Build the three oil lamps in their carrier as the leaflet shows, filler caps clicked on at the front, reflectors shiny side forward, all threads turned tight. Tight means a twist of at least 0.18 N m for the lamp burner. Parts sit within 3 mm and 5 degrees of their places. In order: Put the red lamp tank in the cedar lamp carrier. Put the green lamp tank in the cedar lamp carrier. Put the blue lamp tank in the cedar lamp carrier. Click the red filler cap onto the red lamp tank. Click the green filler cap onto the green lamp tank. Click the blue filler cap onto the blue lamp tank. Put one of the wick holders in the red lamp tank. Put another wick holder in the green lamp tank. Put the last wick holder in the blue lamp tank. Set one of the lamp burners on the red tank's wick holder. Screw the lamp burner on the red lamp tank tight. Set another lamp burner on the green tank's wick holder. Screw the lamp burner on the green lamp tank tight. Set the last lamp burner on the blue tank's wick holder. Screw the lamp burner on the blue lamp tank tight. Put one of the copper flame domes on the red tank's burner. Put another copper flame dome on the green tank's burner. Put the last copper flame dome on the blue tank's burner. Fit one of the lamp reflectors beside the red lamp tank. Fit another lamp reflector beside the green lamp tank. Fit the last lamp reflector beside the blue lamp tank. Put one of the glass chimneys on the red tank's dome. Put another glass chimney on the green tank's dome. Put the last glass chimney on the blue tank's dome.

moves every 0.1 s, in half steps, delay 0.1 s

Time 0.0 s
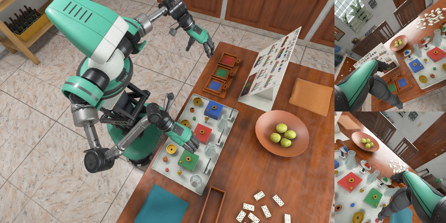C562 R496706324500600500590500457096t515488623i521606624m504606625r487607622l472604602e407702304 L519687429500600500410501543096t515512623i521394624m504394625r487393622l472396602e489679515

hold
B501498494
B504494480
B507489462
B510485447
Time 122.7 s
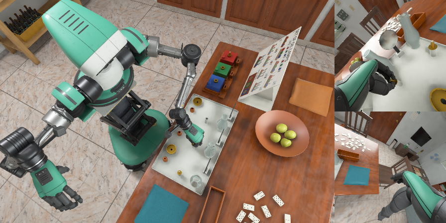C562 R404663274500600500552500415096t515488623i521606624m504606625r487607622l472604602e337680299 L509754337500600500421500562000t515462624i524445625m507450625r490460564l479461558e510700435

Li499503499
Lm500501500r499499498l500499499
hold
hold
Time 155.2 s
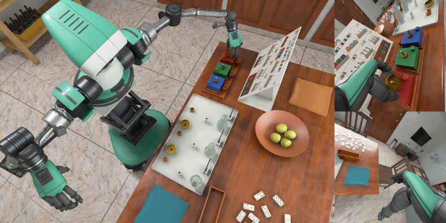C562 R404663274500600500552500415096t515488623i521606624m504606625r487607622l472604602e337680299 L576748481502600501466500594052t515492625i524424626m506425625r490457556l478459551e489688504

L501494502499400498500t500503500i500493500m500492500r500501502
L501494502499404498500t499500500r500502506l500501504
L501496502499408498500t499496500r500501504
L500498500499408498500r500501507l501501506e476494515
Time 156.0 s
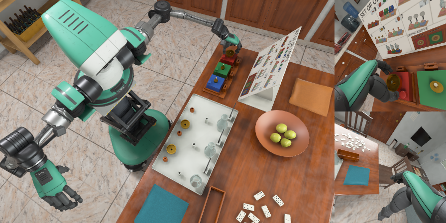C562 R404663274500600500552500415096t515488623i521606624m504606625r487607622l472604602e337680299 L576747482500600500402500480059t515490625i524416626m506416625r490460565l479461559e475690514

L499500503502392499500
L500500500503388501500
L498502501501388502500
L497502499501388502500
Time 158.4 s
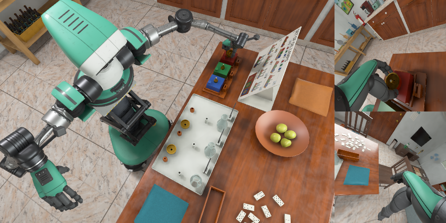C562 R404663274500600500552500415096t515488623i521606624m504606625r487607622l472604602e337680299 L575748482500600500510500400047t515485625i524422625m506423625r490460564l479461557e501687491

L500500500500606500500i499509499r500500497l501500498
L500500500500606500500t501487498i499508499r500500497l500500498
L502500499498606501500r500500497l500500498e425510566
L501502497498606501500
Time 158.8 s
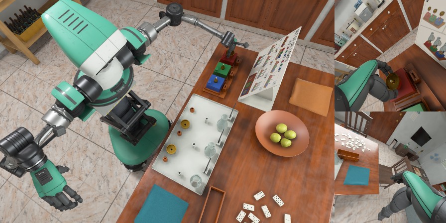C562 R404663274500600500552500415096t515488623i521606624m504606625r487607622l472604602e337680299 L576748483500600500447500415047t515485624i524423625m506423625r490460561l479461555e491687503

Re502504496 L501502497498608501500r500499497l500499498e428516550
L499502498498606501500
L499502498498604501500
L499502498498600501500t502487498r499499498l500499498
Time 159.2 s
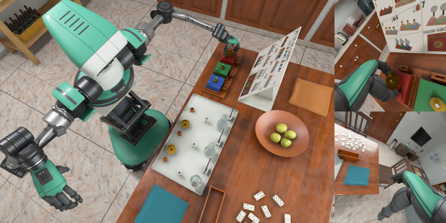C562 R404663274500600500552500415096t515488623i521606624m504606625r487607622l472604602e338680299 L576748482500600501403500474047t514485624i524423625m505423625r490459558l479460553e477690513

L499502498498594501500
L499502498497588502500
L499502498497588502500r500498499
L499502498498590501500
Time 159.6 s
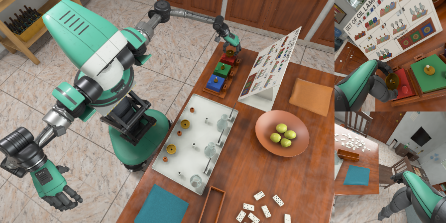C562 R404663274500600500552500415096t515488623i521606624m504606625r487607622l472604602e337680299 L576748482500600500411500546047t514485624i524423625m505423625r490458556l478459551e475690514

L499502498499594503500
L497502499499600503500
L497502499498600501500
L499500498500582500500
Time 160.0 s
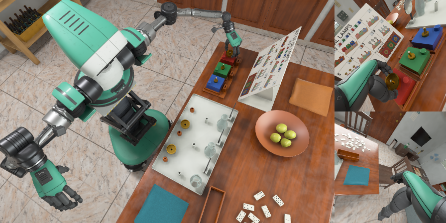C562 R404663274500600500552500415096t515488623i521606624m504606625r487607622l472604602e337680299 L576749482500600500460500591047t514486624i524423625m505424625r490457556l478459551e487689506

L499500498500556500500e560486448
L497500499501530502500
hold
hold
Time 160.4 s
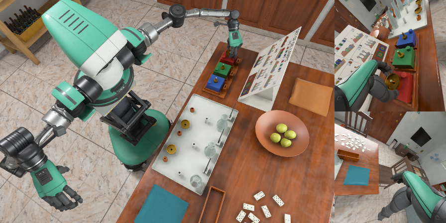C562 R404663274500600500552500415096t515488623i521606624m504606625r487607622l472604602e337680299 L576749482500600499485501599047t515486624i524424625m505424625r490457556l478459551e494687499

hold
L500500500501498502500t501489499i499504500m501504499
L500498500501494502500t500496500i500501500m500501500
L498494501500480500500t500501500i500499500m500499500
L498492501502462499500t500501500i500499500m500499500
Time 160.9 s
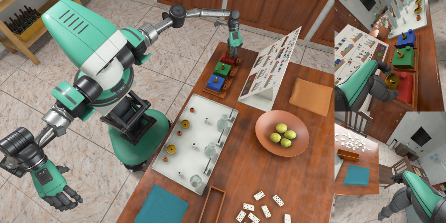C562 R404663274500600500552500415096t515488623i521606624m504606625r487607622l472604602e337680299 L576749482499600500484500599048t515487624i524424625m506424625r490457556l478459551e495687499

L498492501502432499500t501502500i500498500m500498500
L500494500502408499500t501502500i500498500m500498500
L500494500499400498500t501504500i500494500m500494500r500501501l500501501e421518552
L500494500499404498500t500502500m500494500r500501502l501502503
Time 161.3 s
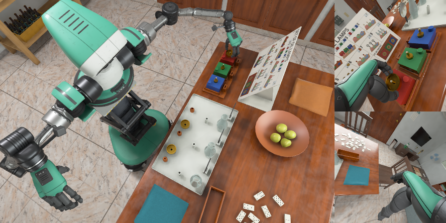C562 R404663274500600500552500415096t515488623i521606624m504606625r487607622l472604602e337680299 L575748482499600501444499583053t515489624i524421625m506421625r490457556l478459551e483689509

L502496499501408497500m500496500r500502506l500501505
L502498499501410497500t500499500r500501504l500501504e476494515
L500500500501410497500r500503504
L500498500500406500500r500502503l501500502
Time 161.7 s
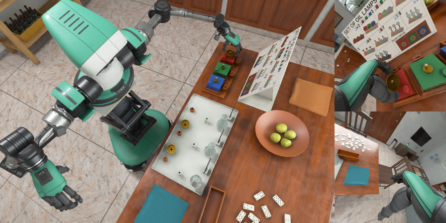C562 R404663274500600500552500415096t515488623i521606624m504606625r487607622l472604602e337680299 L576747482500600500403500523060t515491624i524416625m506416625r490459561l478461556e473690515

L498502501500402500500m501500500r500501503
L500500500502396499500l501500502
L501502502503392501500r500500502l500500502
L501502502503390501500r500500502
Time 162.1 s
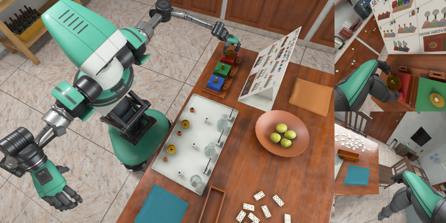C562 R404663274500600500552500415096t515488623i521606624m504606625r487607622l472604602e337680299 L575747482500600499407500464059t515490624i524416625m506416625r490461564l479461557e477688513

L501502502503388501500r500499501l500500502
L498502501501388502500r500499501
L497502499501388502500
L496504500502388503500e575496416
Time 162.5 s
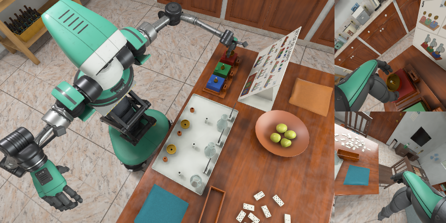C562 R404663274500600500552500415096t515488623i521606624m504606625r487607622l472604602e337680299 L576747482501600499459499409059t515490624i524416625m507416625r490460566l478461560e491687502

L497504499502392503500
L499502498501414502500
L496508498501440502500
L497504499501468502500
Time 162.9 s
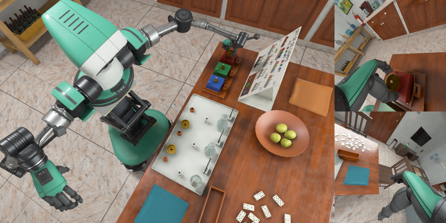C562 R404663274500600500552500415096t515488623i521606624m504606625r487607622l472604602e337680299 L576748482501600500534499406059t515490624i524416625m507416625r490460566l479461560e505688484

hold
L498500501
hold
hold
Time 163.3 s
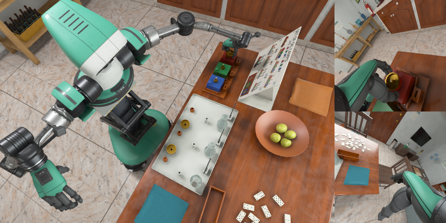C562 R404663274500600500552500415096t515488623i521606624m504606625r487607622l472604602e337680299 L575749482500600500542500409059t515490624i524416625m507416625r490460566l479461560e506688482

hold
Lt500495500i500505500m500505500
L500498500500502500500
Lt500495500i500505500m500505500
Lt500496500i500505500m500505500
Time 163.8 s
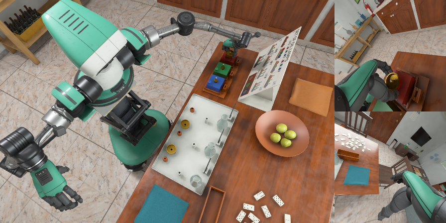C562 R404663274500600500552500415096t515488623i521606624m504606625r487607622l472604602e337680299 L575749482500600500541500409051t515487624i524421626m507421626r490460566l479461560e505688482

L500500500500502500500t500501500i500505500m500505500
L500500500500508500500t500497500i500501500m500502500l500500499
L499500498500528500500t500491499i499503499m500503499r500500498l500500498
L502500499498550501500t501485498i499504499m499504498r500500497l501500497
L501500502498576501500i499506499m499506498r500500497
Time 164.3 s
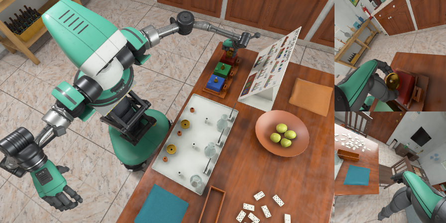C562 R404663274500600500552500415096t515488623i521606624m504606625r487607622l472604602e337680299 L575749482500600500529500404049t516486624i524422625m507422626r490460565l478461559e503688487

L501500502498594501500t500486498i500508499m500507498r500500497l501499497
L500500500500604500500r500500497
L500500500500606500500r500500497l500500498
L500500500498608501500r500500497l500500498
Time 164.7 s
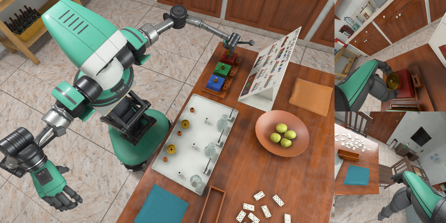C562 R404663274500600500552500415096t515488623i521606624m504606625r487607622l472604602e337680299 L575749483500600500464500407048t515485624i524422625m506422625r490460561l479460555e491688502

L502502499498608501500e426504563
L501502497497606499500r500499497l500499498
L499502498497606499500e437510542
L499502498498602501500
